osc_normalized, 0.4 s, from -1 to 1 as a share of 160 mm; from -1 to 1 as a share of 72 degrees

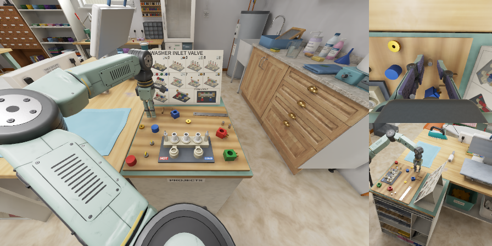R 738 165 47, 0 0 -100, 100 0 0, 31. Base. Head 0 43. Camera 239 0 434, 73 0 -68, 0 -100 0

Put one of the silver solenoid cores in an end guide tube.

[-0.001, 0.001, -0.003, 0.000, 0.000, 0.000, 0.87, 0.000, 0.000, 0.000, 0.000, 0.000]
